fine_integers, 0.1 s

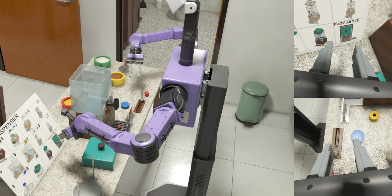R 356 -252 181, -14 63 -76, 98 21 0, 40. L 531 314 157, 64 -30 -71, -42 -91 0, 40. Base. Camera -56 1389 1206, 16 -80 -57, -97 -23 5
35584,-25154,18095,-15877,-19648,-5818,4018,53144,31444,15718,26892,-5948,11140,3996,0,0,0

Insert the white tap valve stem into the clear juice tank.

32220,-27913,13945,-15640,-19884,-5613,4018,53153,31480,15705,26899,-5944,11142,3996,3,0,2
